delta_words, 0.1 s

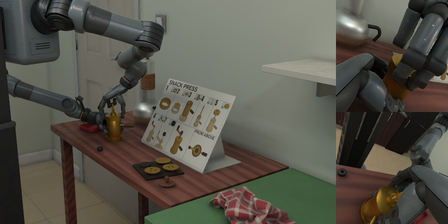R -233 507 1793, 0 100 0, -100 0 -2, 60, tips 17 8 124, 27 84 124, 6 83 124, -13 42 57. L -233 574 1795, 54 47 -70, -79 0 -61, 50, tips 17 -13 124, 26 -78 125, 6 -80 124, -14 -42 56. Base. Camera 616, 0 27 96, 100 0 0

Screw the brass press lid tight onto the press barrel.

R down 1 cw 25 close 15t502520499i499491500m500492499r500499500 L right 0 tipaway 0 close 15t504457487i498523495m500522494r500501500 B500500500
